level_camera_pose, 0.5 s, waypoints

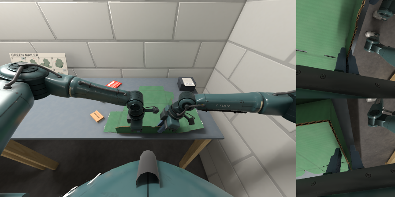R 61 451 274, -42 91 -1, -1 -1 -100, 22. L -48 465 274, 0 100 1, 0 1 -100, 3. Base. Head 0 42. Camera 508, 0 67 74, 100 0 0
R515613318458591499499499400022 L488616319500600501500501400003 B500500500 E500500

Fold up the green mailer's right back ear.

R513617318458591500499499400022 L488617318499600501500501400000
